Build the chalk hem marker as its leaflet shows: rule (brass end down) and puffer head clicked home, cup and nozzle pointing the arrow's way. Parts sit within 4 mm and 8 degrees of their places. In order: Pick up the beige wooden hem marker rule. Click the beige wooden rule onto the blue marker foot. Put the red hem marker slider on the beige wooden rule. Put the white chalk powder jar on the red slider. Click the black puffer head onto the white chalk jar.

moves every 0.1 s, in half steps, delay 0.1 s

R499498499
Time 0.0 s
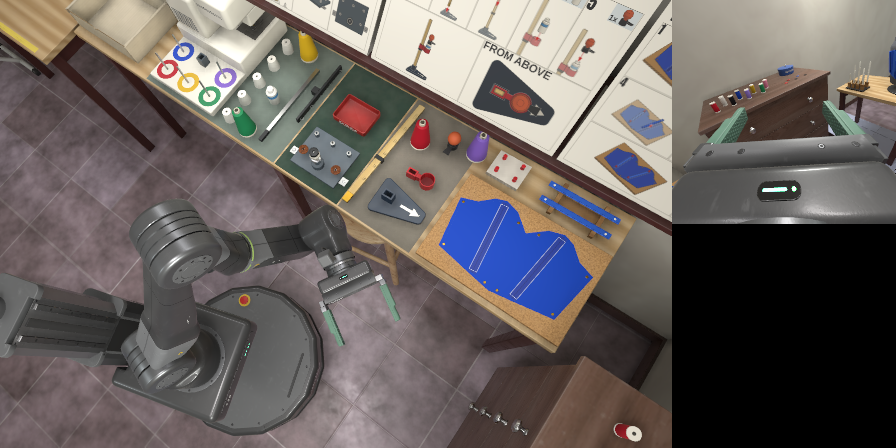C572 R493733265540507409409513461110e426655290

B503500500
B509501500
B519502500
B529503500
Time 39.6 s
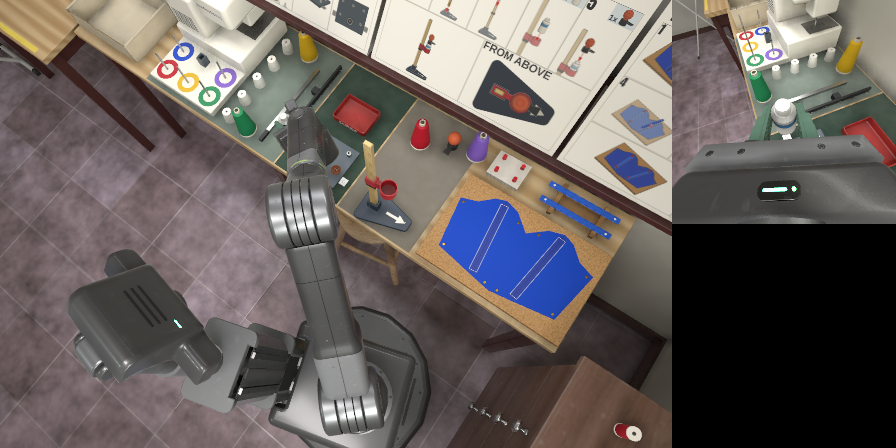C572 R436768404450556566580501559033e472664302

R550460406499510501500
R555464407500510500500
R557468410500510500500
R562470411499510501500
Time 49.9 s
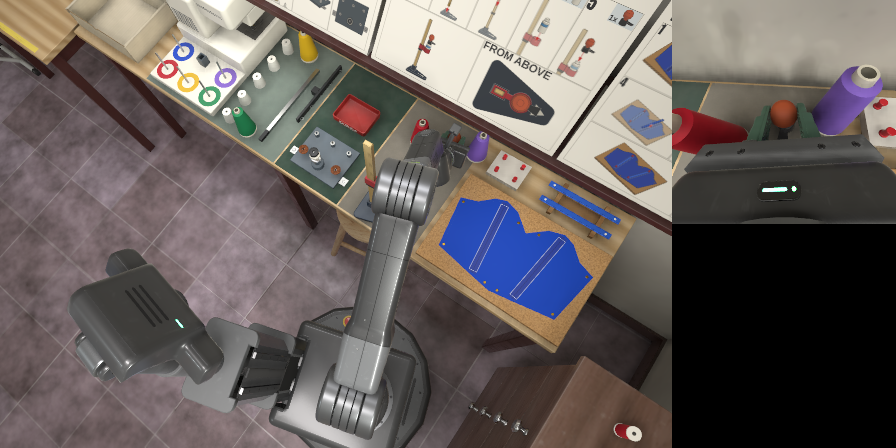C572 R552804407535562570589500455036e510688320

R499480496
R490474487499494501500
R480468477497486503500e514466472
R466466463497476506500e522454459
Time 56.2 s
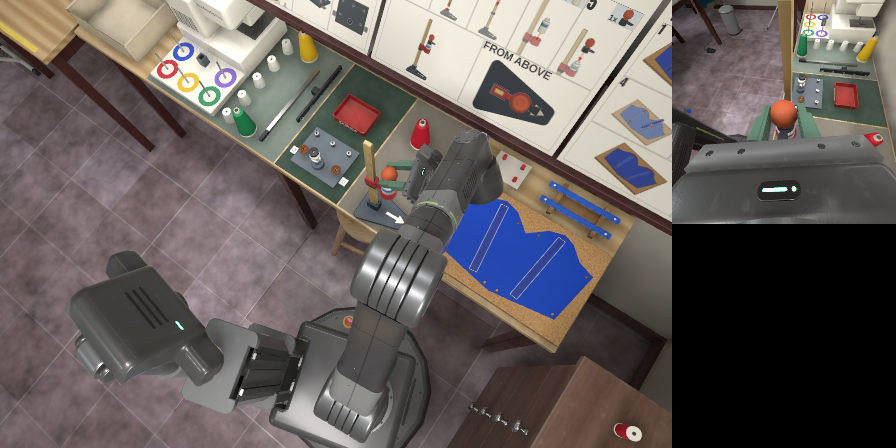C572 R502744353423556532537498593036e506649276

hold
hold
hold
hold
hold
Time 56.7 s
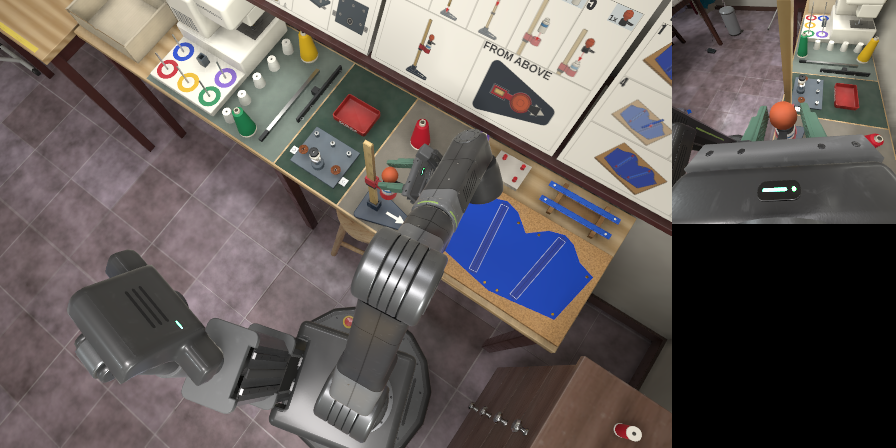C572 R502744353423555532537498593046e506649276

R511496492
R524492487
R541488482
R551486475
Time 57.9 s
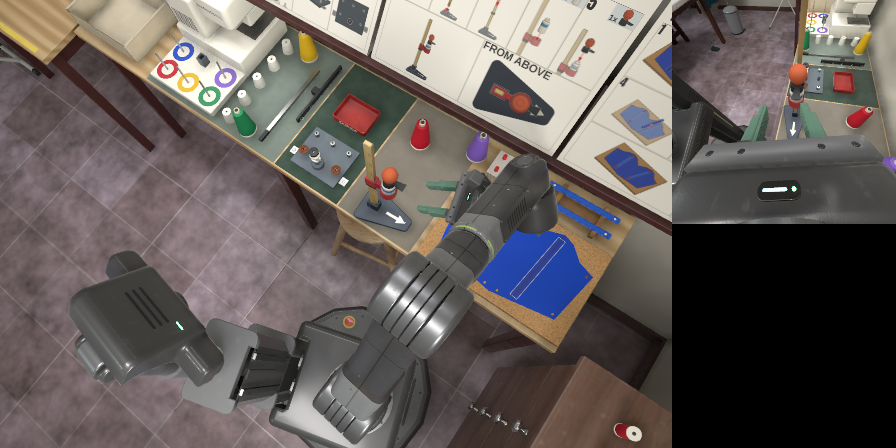C572 R522737336423555532537498593046e512647267

hold
hold
hold
hold
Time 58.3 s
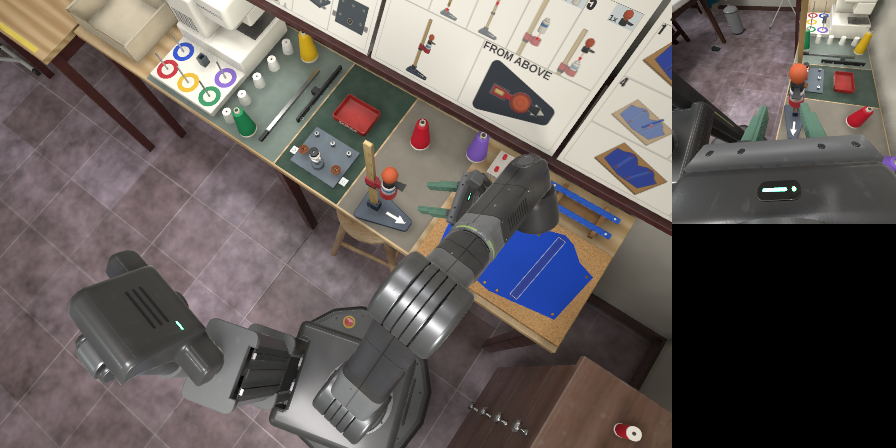C572 R523737336423555532537498593046e512647267

hold
hold
hold
hold
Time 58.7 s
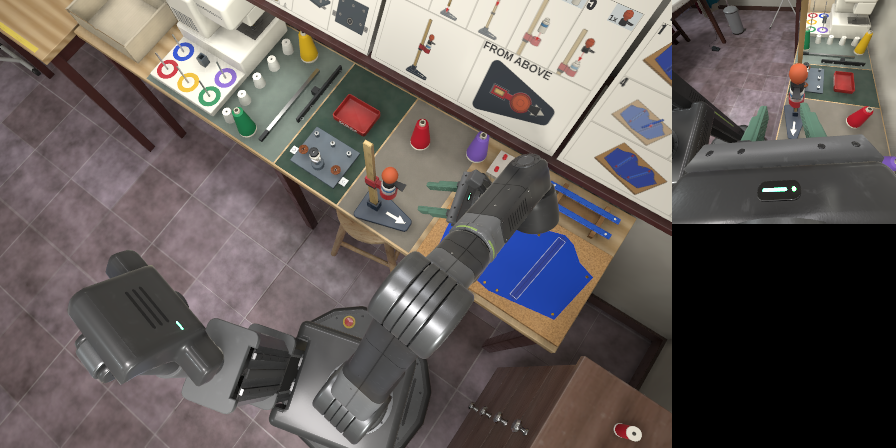C572 R523737336423555532537498593046e512647267

done
